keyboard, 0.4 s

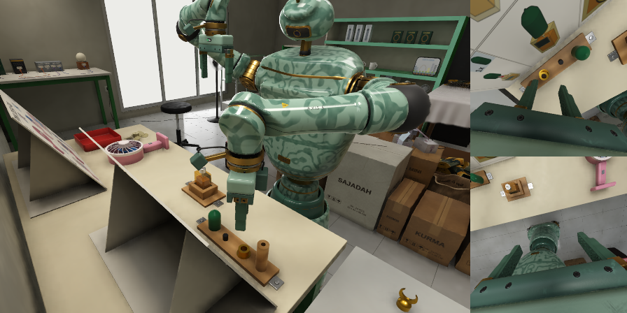R -59 125 822, 0 100 0, -69 0 72, 110. L 23 339 399, 1 100 0, 14 0 99, 41. Base. Camera 444, 1 45 89, 100 -2 0

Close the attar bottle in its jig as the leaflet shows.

L> d4 f17 s10 q18
